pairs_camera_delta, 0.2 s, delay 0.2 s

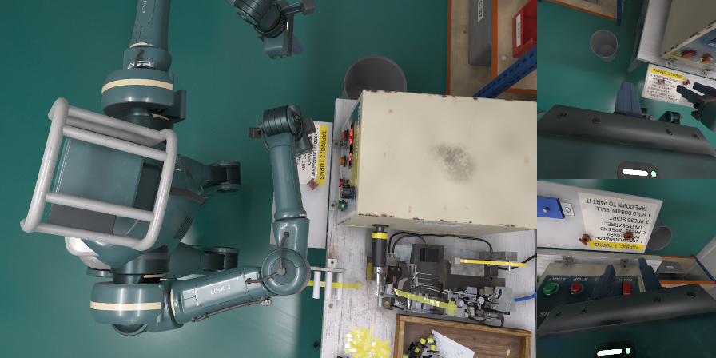R 91 -104 1167, 33 6 94, -28 -95 15, 42. L 67 -305 1106, 46 18 87, -7 98 -16, 0. Base. Camera 2012, 0 -16 -99

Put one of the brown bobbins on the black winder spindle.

R: position x=+5 y=-2 z=+17 | L: position x=+1 y=+0 z=+0 grip=+1
